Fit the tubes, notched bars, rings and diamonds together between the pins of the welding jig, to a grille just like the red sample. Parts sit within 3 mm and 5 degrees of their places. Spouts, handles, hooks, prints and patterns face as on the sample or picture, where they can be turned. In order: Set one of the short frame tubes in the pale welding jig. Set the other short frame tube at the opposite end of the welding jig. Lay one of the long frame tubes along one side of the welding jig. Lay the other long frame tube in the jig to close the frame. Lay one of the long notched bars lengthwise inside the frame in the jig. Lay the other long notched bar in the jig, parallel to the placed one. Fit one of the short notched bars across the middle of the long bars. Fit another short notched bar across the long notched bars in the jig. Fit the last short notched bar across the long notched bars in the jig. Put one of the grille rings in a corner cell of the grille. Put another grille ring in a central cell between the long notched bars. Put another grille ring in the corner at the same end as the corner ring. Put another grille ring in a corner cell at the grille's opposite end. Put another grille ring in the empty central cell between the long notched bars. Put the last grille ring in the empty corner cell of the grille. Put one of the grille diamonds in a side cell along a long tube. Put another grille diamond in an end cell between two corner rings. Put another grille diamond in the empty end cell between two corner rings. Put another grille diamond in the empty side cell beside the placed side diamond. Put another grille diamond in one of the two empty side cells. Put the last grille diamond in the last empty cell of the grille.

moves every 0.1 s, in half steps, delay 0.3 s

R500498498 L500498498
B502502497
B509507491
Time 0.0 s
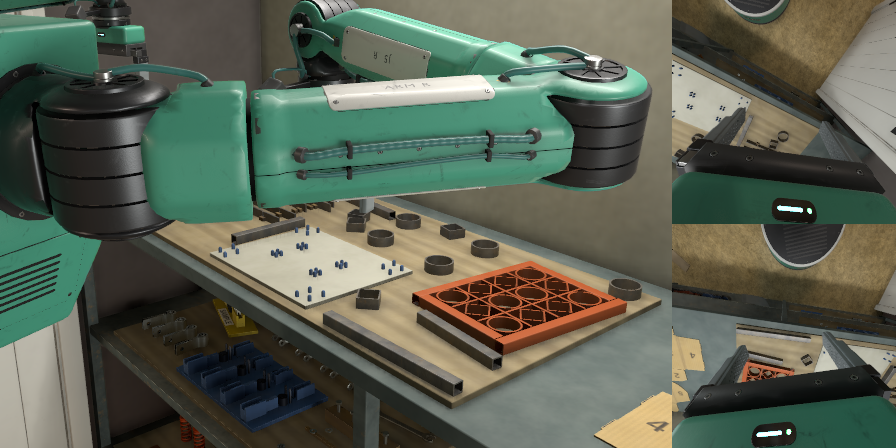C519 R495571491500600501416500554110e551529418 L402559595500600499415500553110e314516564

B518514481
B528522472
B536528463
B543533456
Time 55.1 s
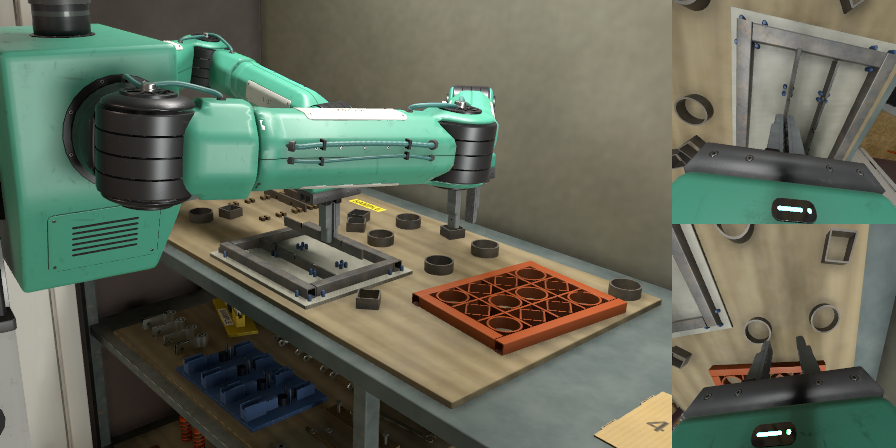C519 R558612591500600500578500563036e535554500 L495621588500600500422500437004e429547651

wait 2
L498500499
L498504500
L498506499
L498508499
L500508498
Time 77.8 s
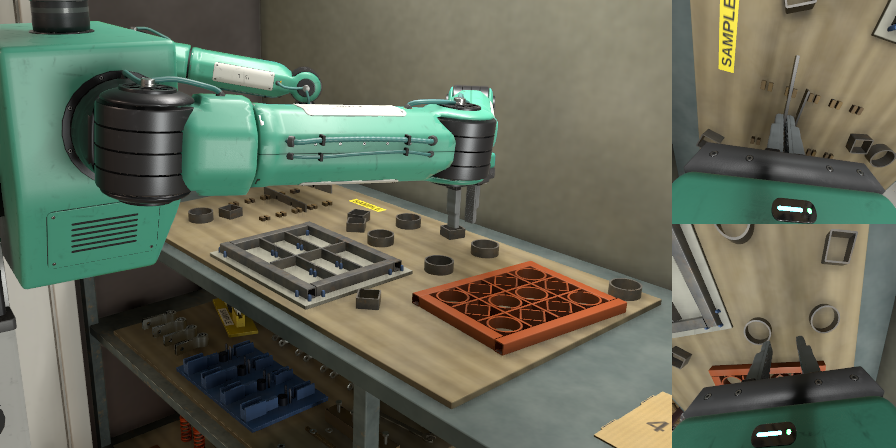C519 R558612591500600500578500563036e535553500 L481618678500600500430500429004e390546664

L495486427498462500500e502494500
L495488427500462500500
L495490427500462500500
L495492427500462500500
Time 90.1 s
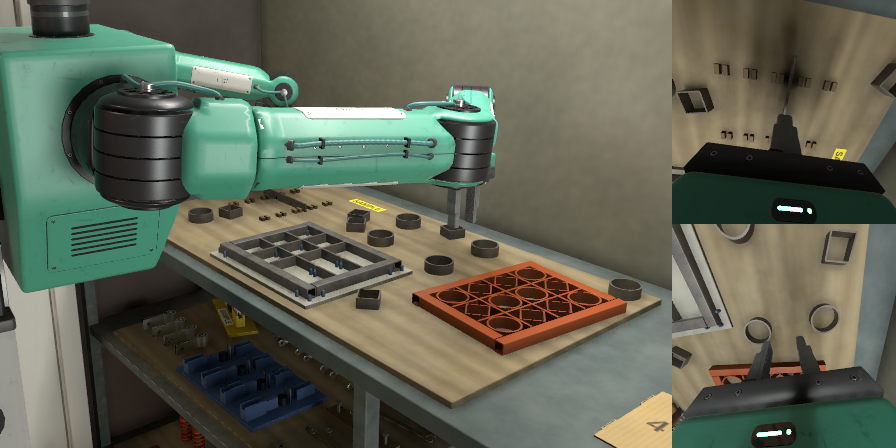C519 R558612591500600500578500563036e535554500 L469621683500600500580500560000e379547664

L499506496500500500520
L500516498
L500522498
L500524498500498500500
L499524496
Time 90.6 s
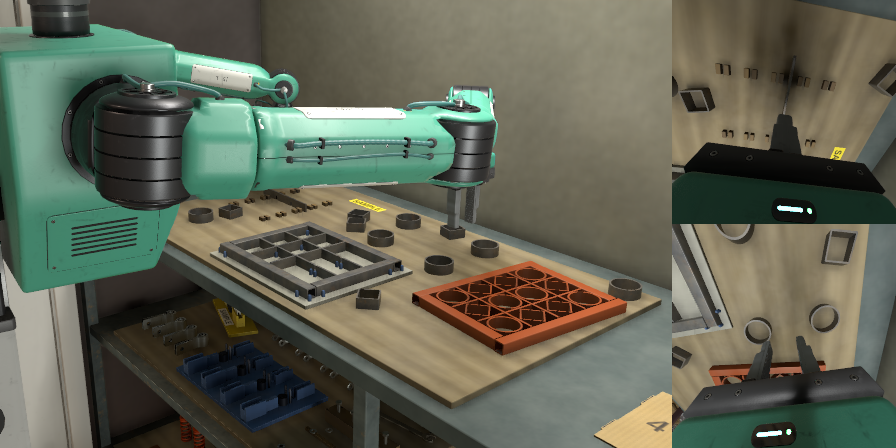C519 R557612591500600500578500563036e535554500 L469621683500600500580500560003e379547664

L499522496
L500522498
L500520498
L500512498
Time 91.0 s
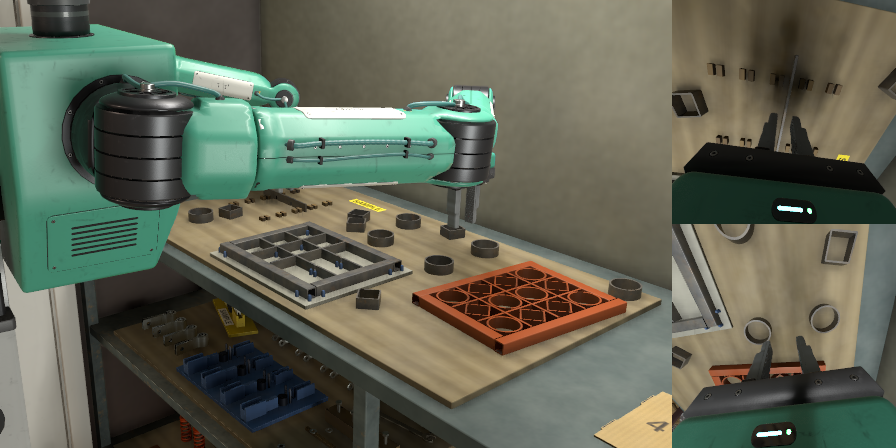C519 R558612591500600500578500563036e535554500 L469626683500600500579500561020e379549664

L500506498
hold
hold
L499496496500500500480
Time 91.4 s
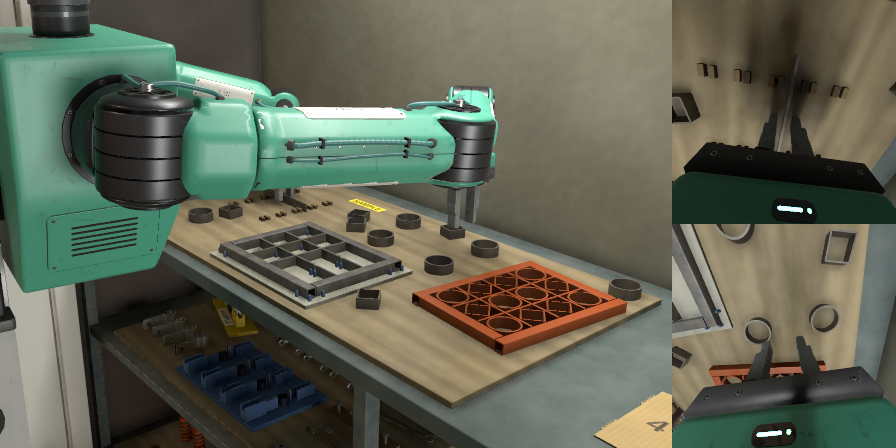C519 R558612591500600500578500563036e535554500 L469631683500600500579500561020e380551664

hold
hold
hold
hold
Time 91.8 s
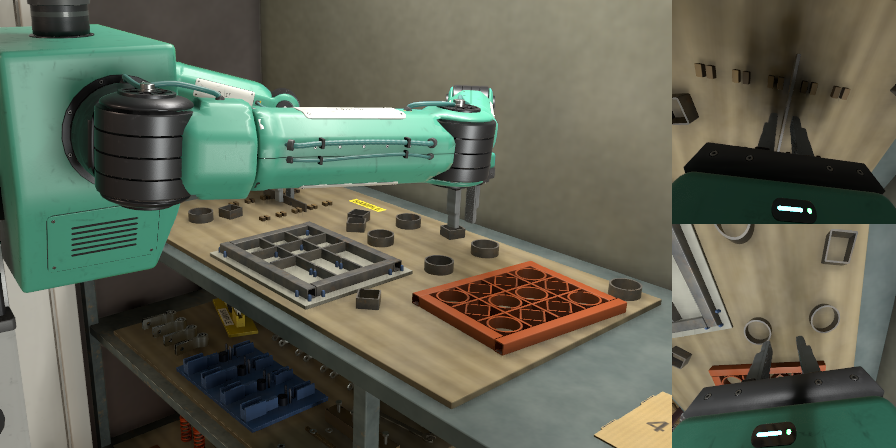C519 R558612591500600500578500563036e535554500 L469631683500600500579500561012e380551664

L498492499
L498484499
L499470496
L499460496
L500456498
L500462498
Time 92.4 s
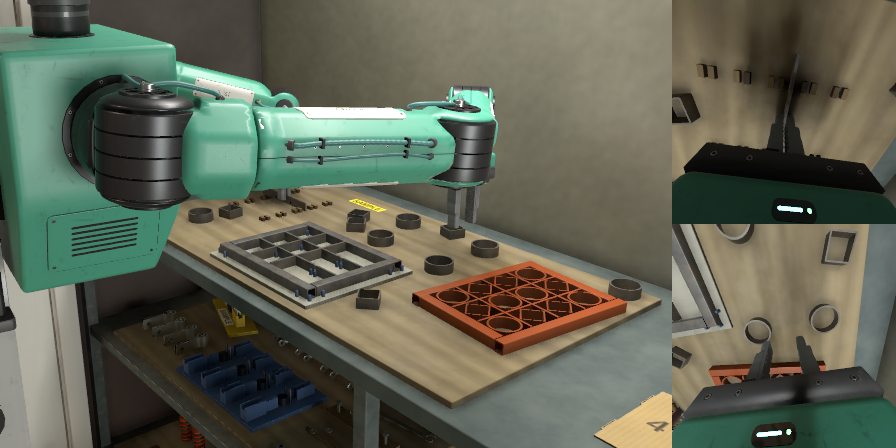C519 R558612591500600500578500563036e535554500 L469630683500600500579500561004e380551664

L499472496
L501482496
L500488498
L500494498
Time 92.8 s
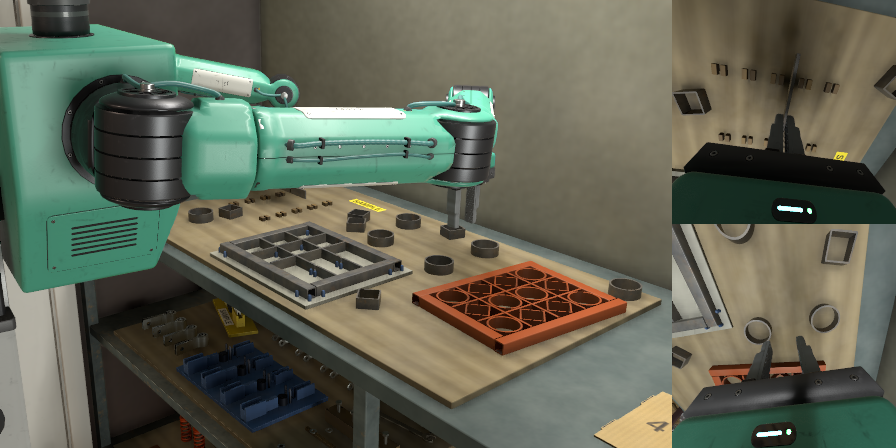C519 R558612591500600500578500563036e535554500 L469623683500600500579500561004e379549664

hold
hold
hold
L504490481500506500500
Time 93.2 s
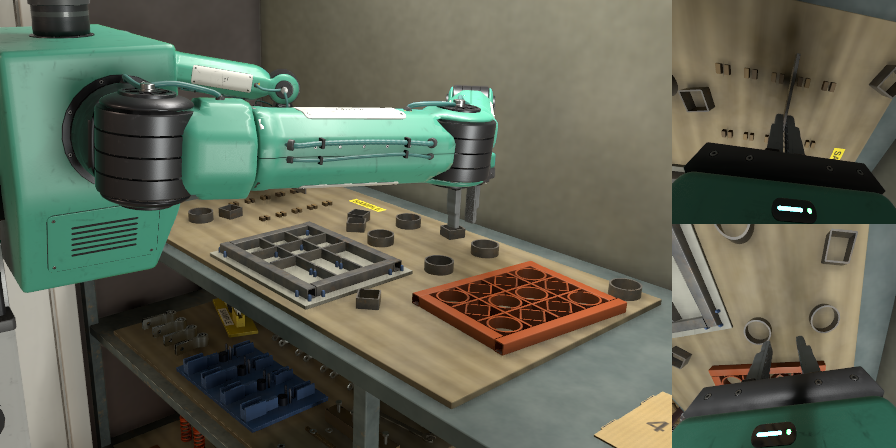C519 R558612591500600500578500563036e535554500 L469620683500600500579500561004e379548664

L508484463500514500500
L512480441500524500500
L515480428500530500500e515490501
L518482415500534500500e518492500
L521484408500536500500e525494500
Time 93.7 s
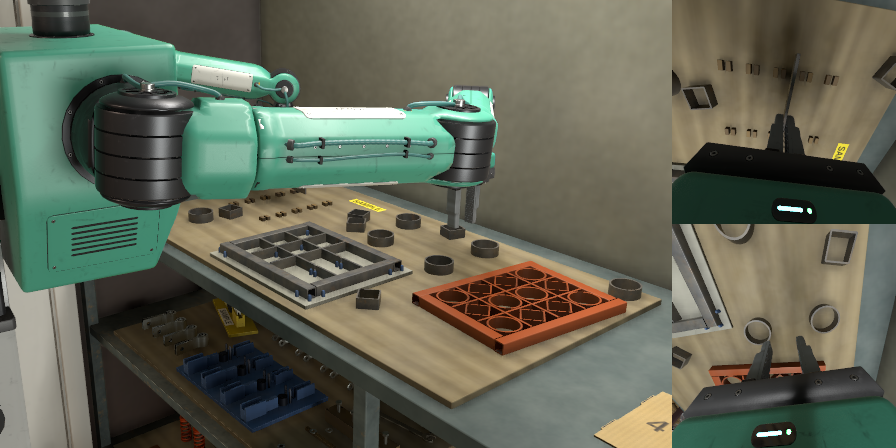C519 R558612591500600500578500563036e535554500 L470619680500600500582500557004e379548664

L520486407500536500500e529496499
L520486407500538500500e533496498
L520488407500538500500e538498497
L520490407500538500500e543500498
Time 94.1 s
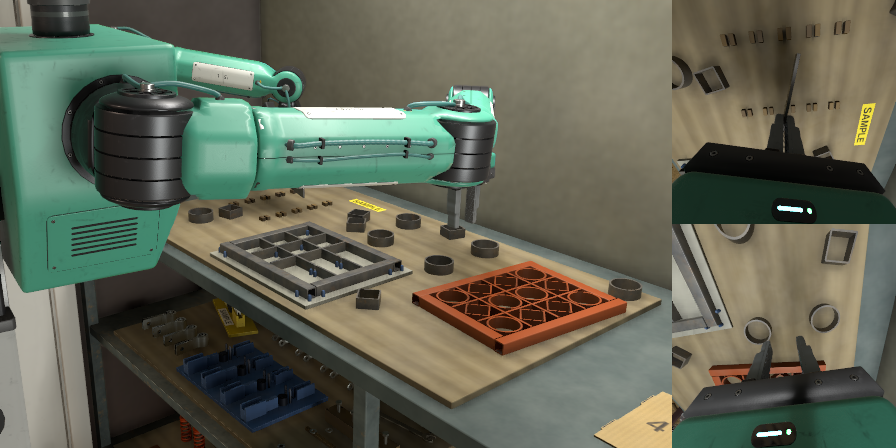C519 R558612591500600500578500563036e535554500 L474616663500600500593500536004e381546664

L520492407500538500500e546500495
L520494407500538500500e548500494
L520496407500536500500e556502493
L521496408500536500500e559500488
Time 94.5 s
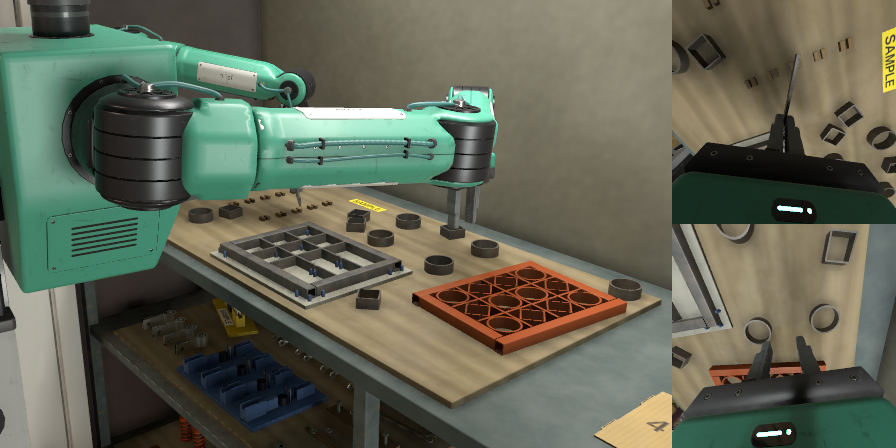C519 R558612591500600500578500563036e535554500 L478614644500600500600500510004e388545664

L520498407500538500500e563500487
L520502407500538500500e566504484
L520502407500538500500e568504481
L520504407498538500500e570506477
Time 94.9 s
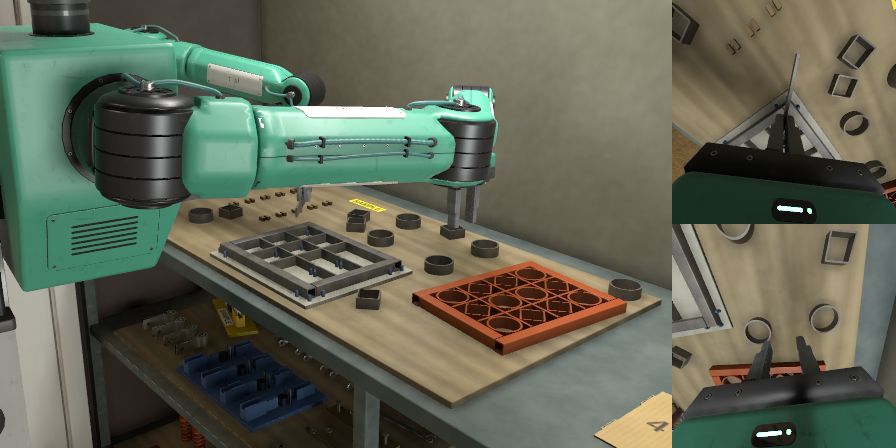C519 R558612591500600500578500563036e535554500 L482614626500600501599500483004e398545663

L520506407498538500500e570508475
L520510407500538500500e575508469
L520510407500536500500
L519510409500536500500
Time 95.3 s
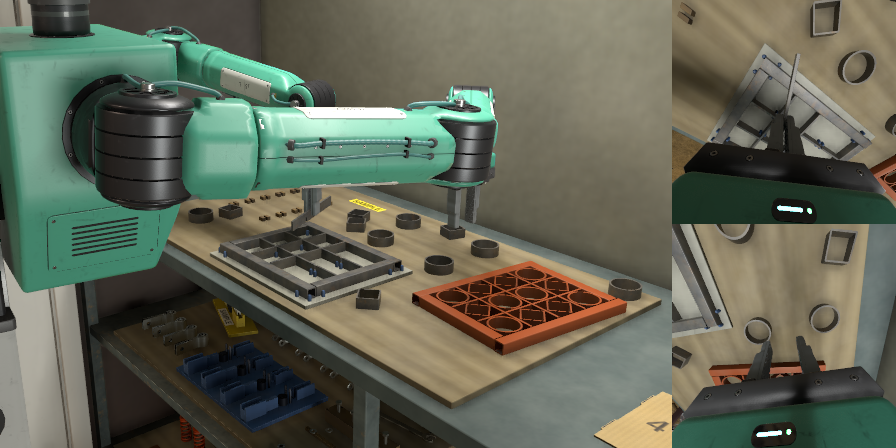C519 R558612591500600500578500563036e535554500 L487615607500600500590500456004e412545659

L517512420500532500500
L514514433500528500500
L510514450500520498500
L506512466500514498500
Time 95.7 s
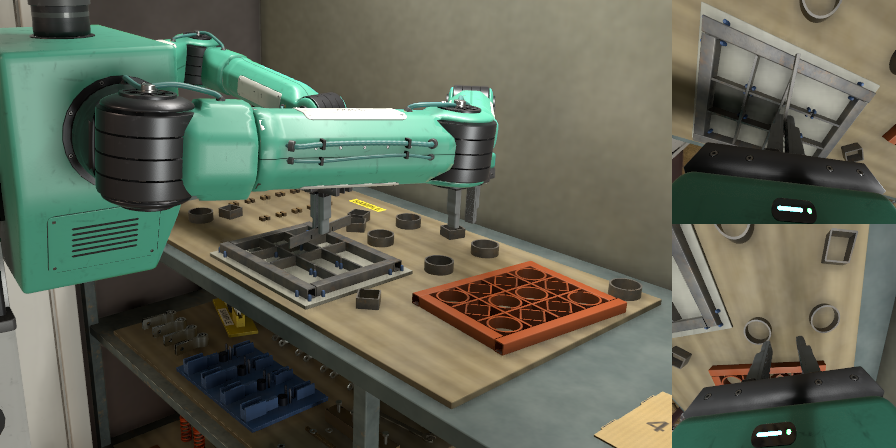C519 R558612591500600500578500563036e535554500 L491618587500600500575500434004e427547652

L502506483
L499500494
hold
hold
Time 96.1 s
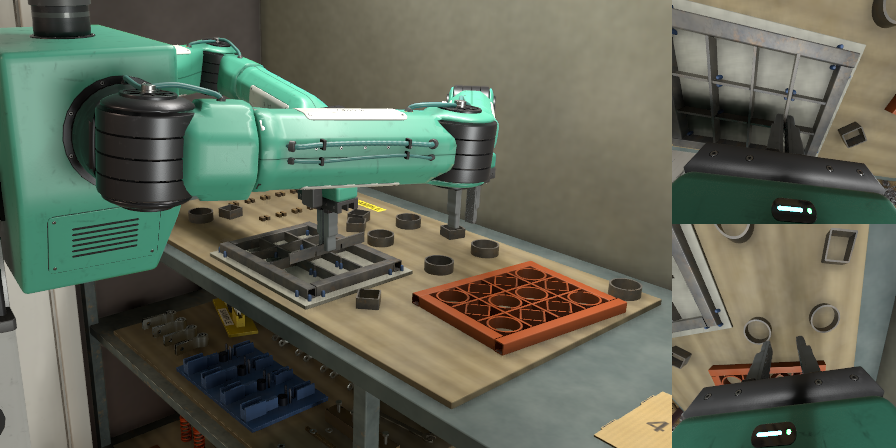C519 R558612591500600500578500563036e535554500 L494621577500600500563500423004e436549647

hold
L500500500
L500502502
L498504500
L498506499
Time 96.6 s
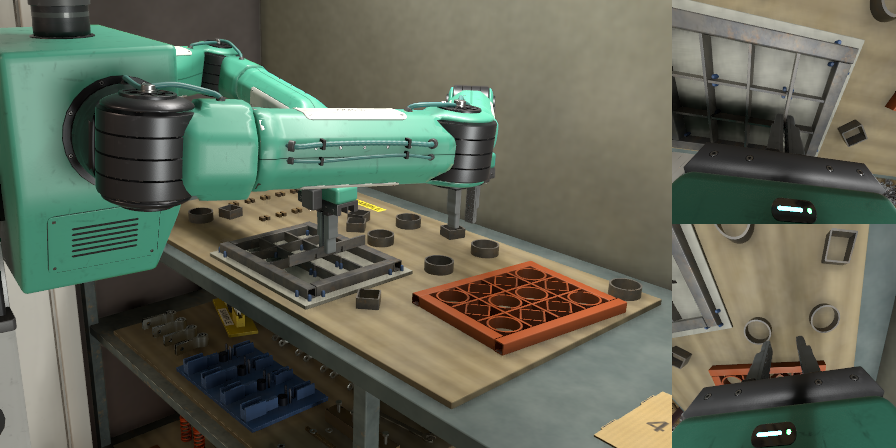C519 R558612591500600500578500563036e535554500 L494621576500600500563500422004e436550647

L498508499
L500510498
L500510498
L498510499
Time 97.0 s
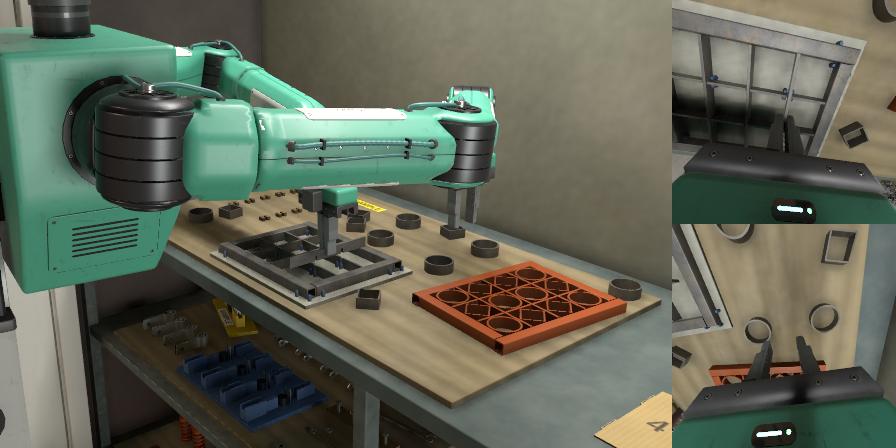C519 R558612591500600500578500563036e535554500 L494623576500600500563500422004e436550647

L498508499
L498508499
L500508498
L500510498
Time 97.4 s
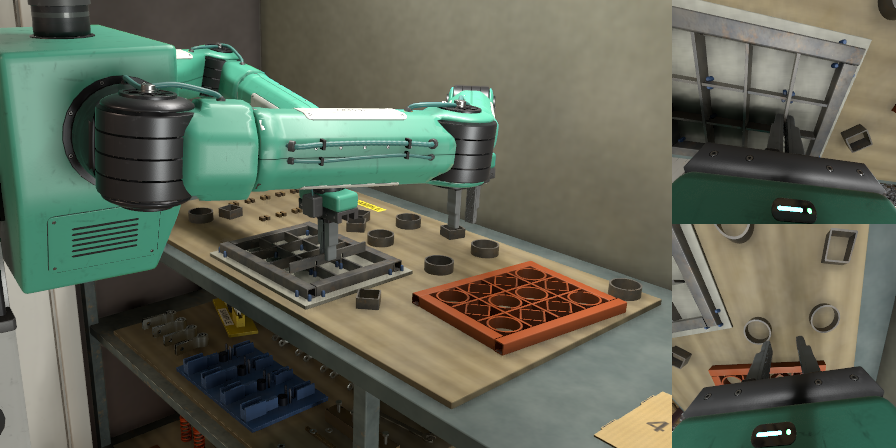C519 R558612591500600500578500563036e535554500 L494625576500600500563500422004e436552646

L500510498
L498508499
L498506499
L498504499
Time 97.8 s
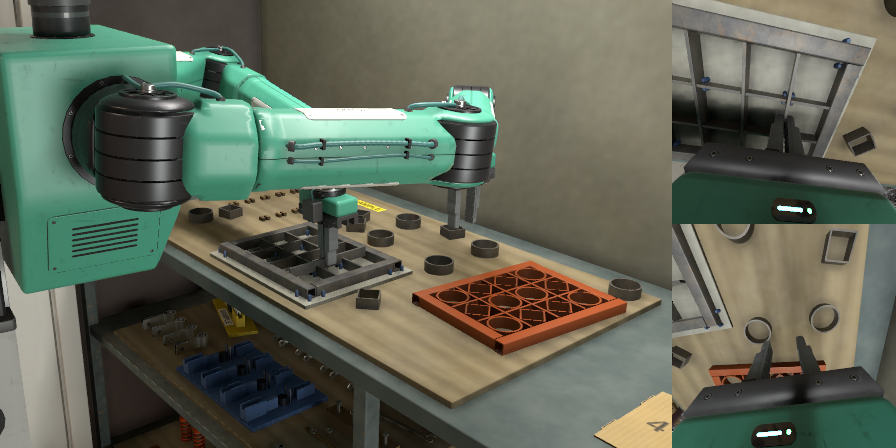C519 R558612591500600500578500563036e535554500 L494627576500600500563500422004e436553646

hold
hold
L500498498
hold
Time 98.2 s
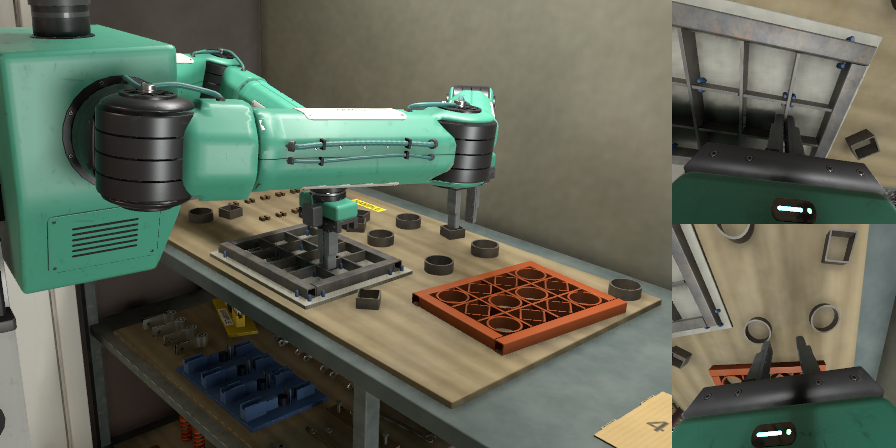C519 R558612591500600500578500563036e535554500 L494629576500600500563500422004e436554646

hold
L498498499
L498498499500500500516
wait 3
L500496498
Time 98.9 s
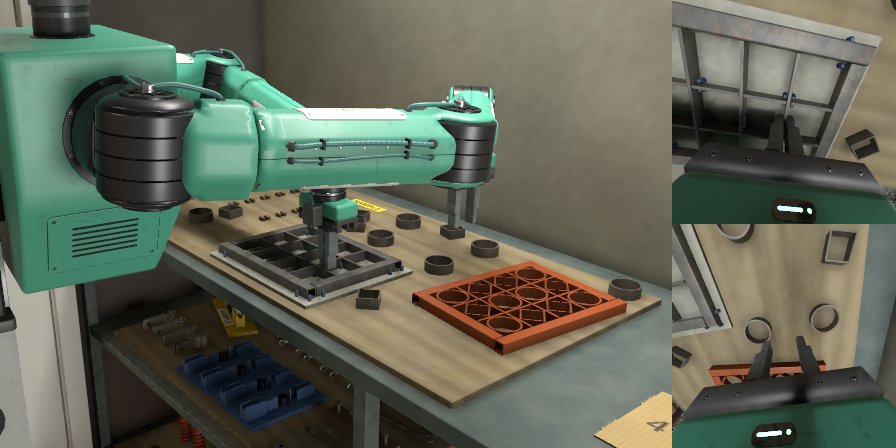C519 R558612591500600500578500563036e535554500 L494629576500600500563500422013e436554646

L498492499
L498480500
L498464500
L499458504
L499470521
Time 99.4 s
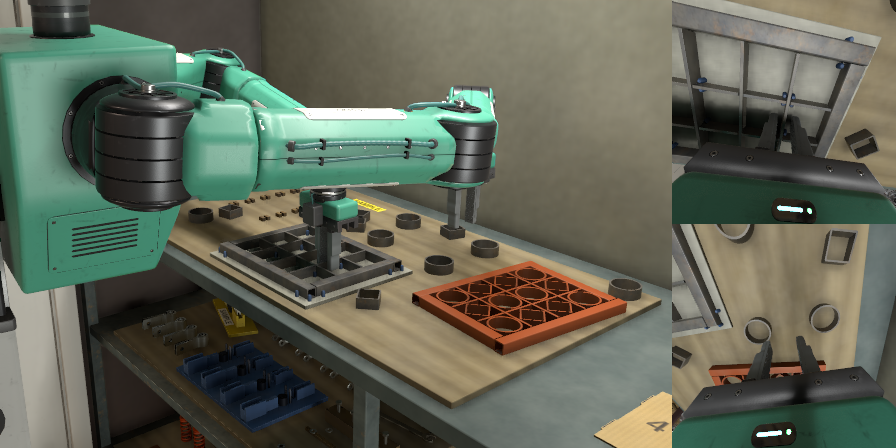C519 R558612591500600500578500563036e535554500 L494628576500600500563500422020e436554646

L498482542500500500490
L497484564
L499480582
L502478594
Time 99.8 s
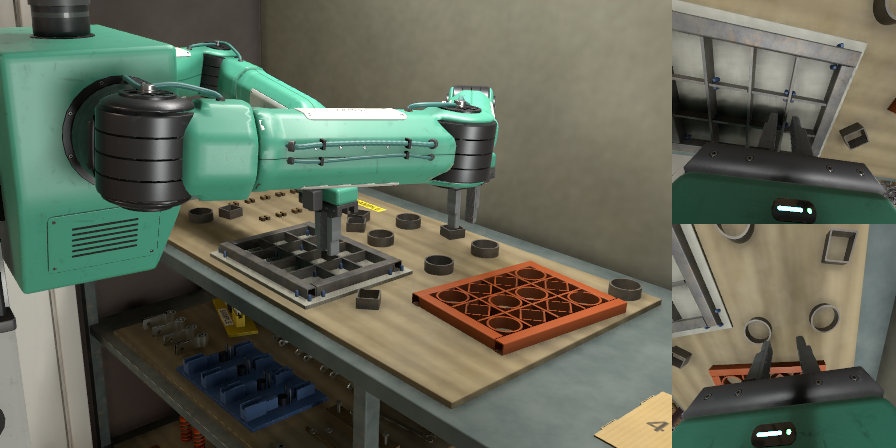C519 R558612591500600500578500563036e535554500 L494622578500600500563500422020e435551648

L510478599
L516480599e465484517
L524482597
L533484595
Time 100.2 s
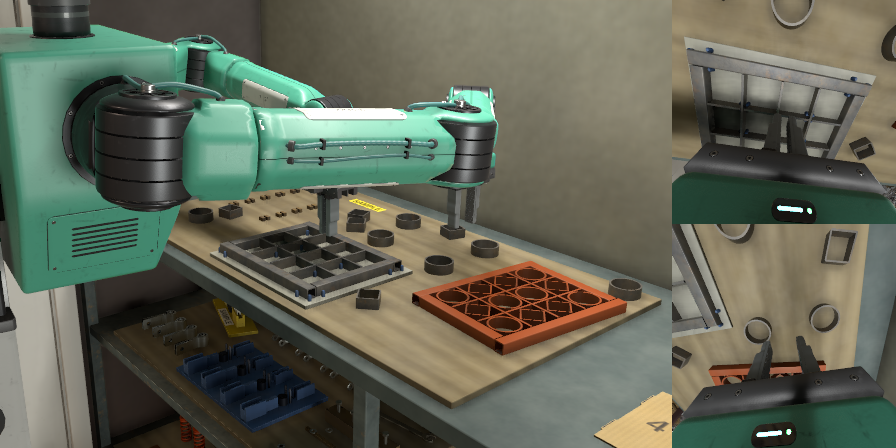C519 R558612591500600500578500563036e535554500 L495618594500600500563500422009e424548654

L543490590
L552496586
L563502579
L570508569
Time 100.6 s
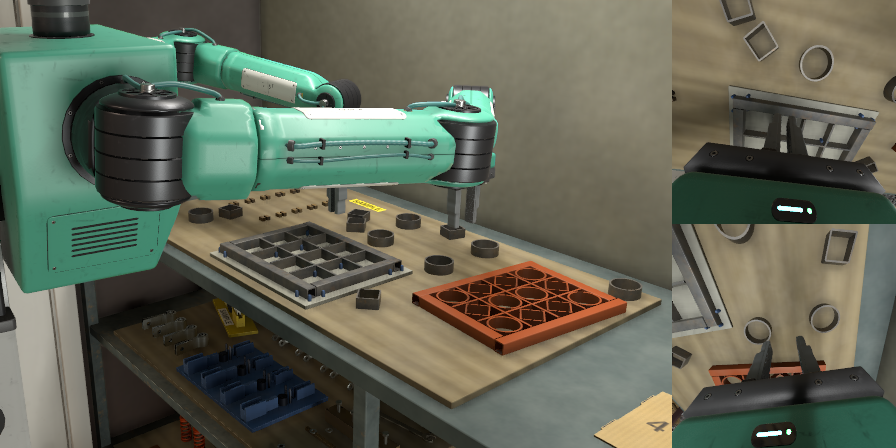C519 R558612591500600500578500563036e535554500 L500615615500600499563500422009e417546657

L578514559
L584518550502500500500
L586520539
L579518528
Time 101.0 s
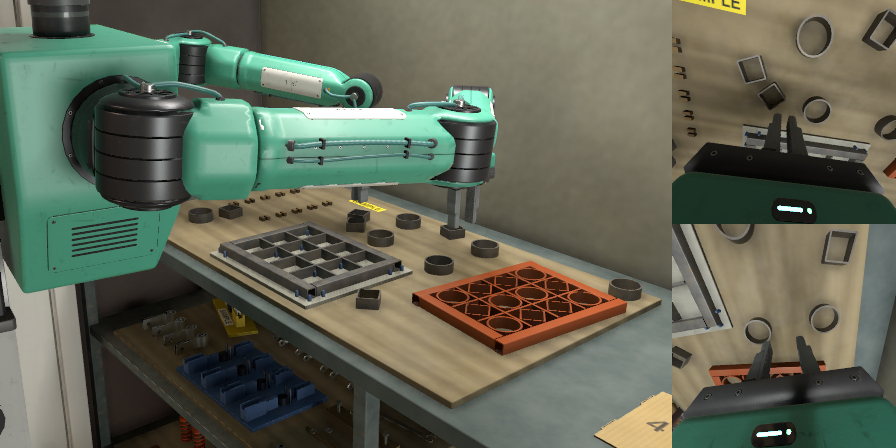C519 R558612591500600500578500563036e535554500 L512615633500600499563499422009e422547655

L564514517
L546508509
L530506503
hold
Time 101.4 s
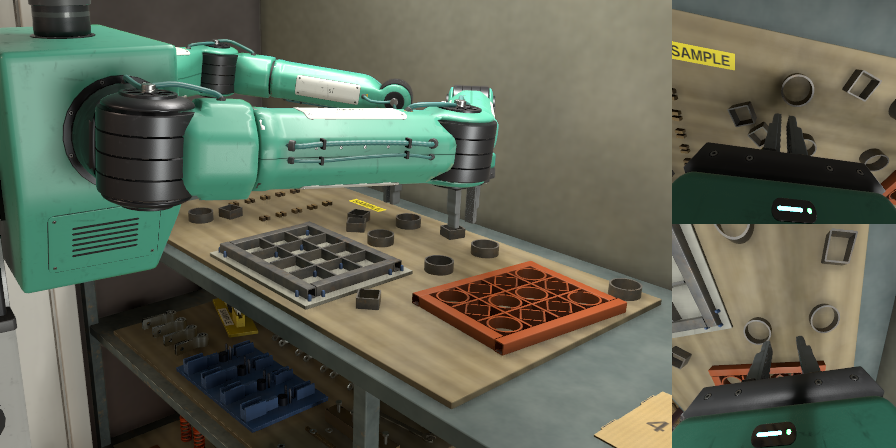C519 R558612591500600500578500563036e535554500 L529620643499600499563500422009e437551646

hold
hold
hold
hold
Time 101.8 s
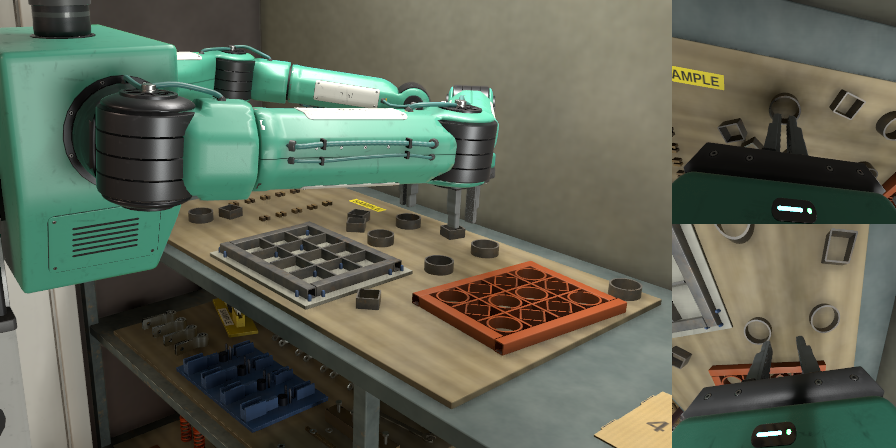C519 R558612591500600500578500563036e535554500 L537621644500600500563500422009e444552640

L500498498
hold
hold
hold
hold
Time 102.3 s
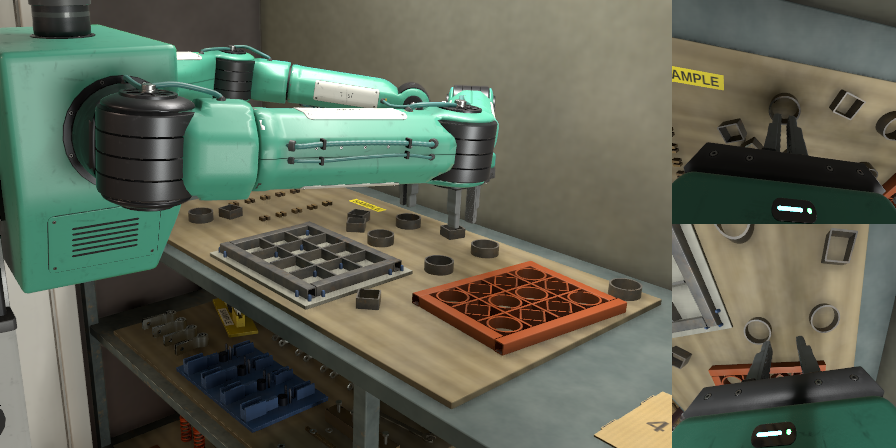C519 R558612591500600500578500563036e535554500 L537621644500600500563500422009e444552641

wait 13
R494500493
R482504486
R470512477500500500474
R458522469
R455530466
R462532472
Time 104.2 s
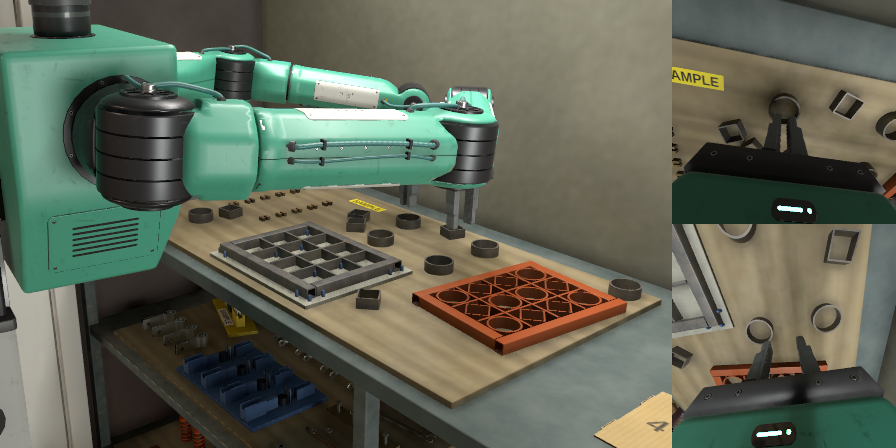C519 R556613590500600500578500563036e536554498 L537622644500600500563500422009e444552641

R477524481
R487512491
hold
hold
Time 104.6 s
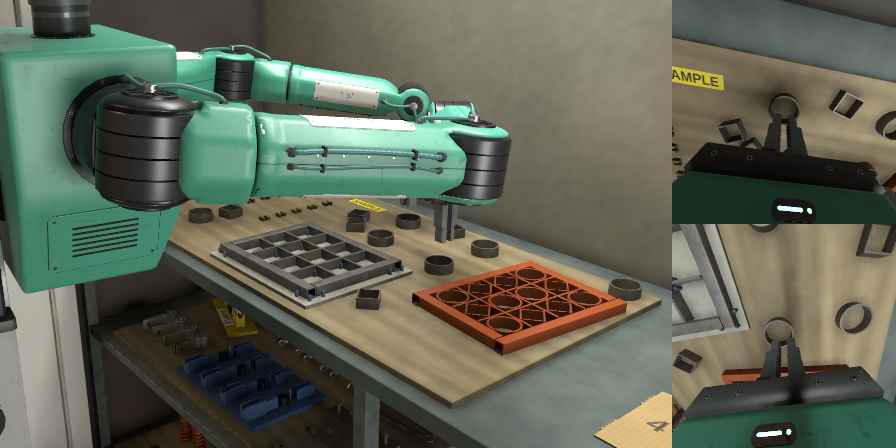C519 R548619584500600500578500563010e538557491 L537621644500600500563500422009e444552641

R500508498 L500508498
R499520496 L500518498
R499530496 L500530498
R500534498 L500534498
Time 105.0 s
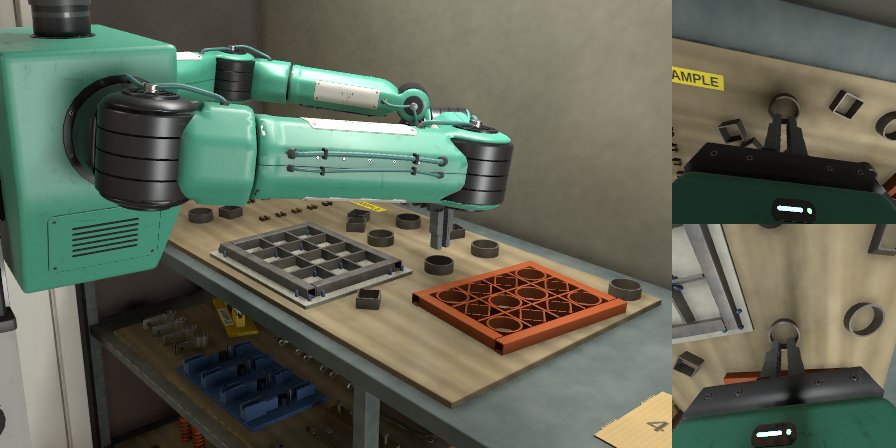C519 R547621583500600500578500563010e539558490 L537622644500600500563500422009e444552640

R498530499 L497532497
R498524499 L498522499
R500514498 L498512499
R500506498500500500518 L497506497500500500519
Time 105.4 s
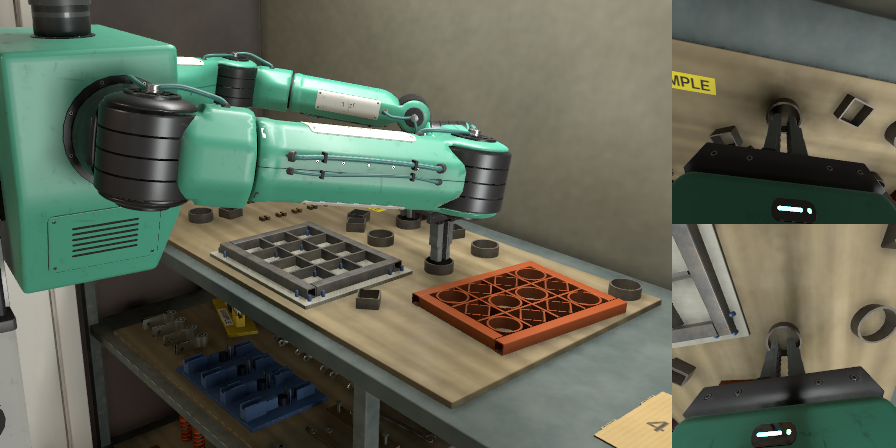C519 R547627583500600500578500563010e538561491 L537628644500600500563500422009e445555639

hold
R498498499
hold
hold
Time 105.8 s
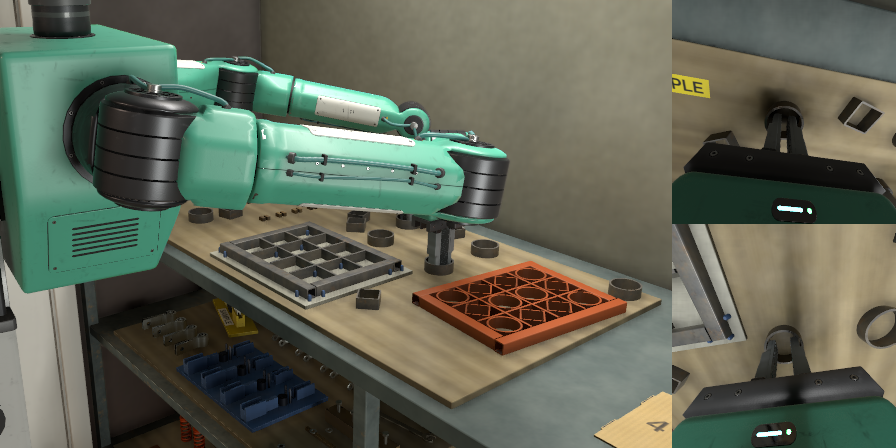C519 R547630583500600500578500563024e538563491 L537631644500600500563500422009e445557639

hold
hold
hold
hold
